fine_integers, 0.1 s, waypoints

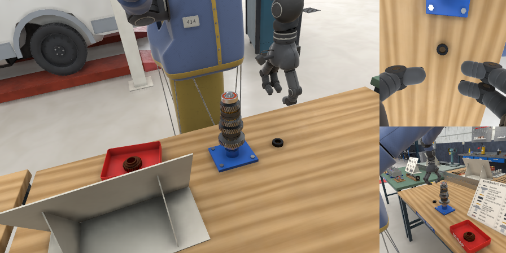R 610 106 195, 0 0 -100, -100 -4 0, 46, tips 0 -35 161, 15 33 160, -15 33 160. Base. Camera 1253 -279 631, -81 11 -58, 23 96 -13
61012,10616,19540,22617,-21780,58,4580,0,-3524,16089,1517,3320,15956,-1517,3293,15956,0,0,0

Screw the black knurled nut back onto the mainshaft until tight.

61096,10889,17115,23583,-20875,60,4833,0,-3613,15844,1517,3472,15961,-1517,3427,15944,11,10,9
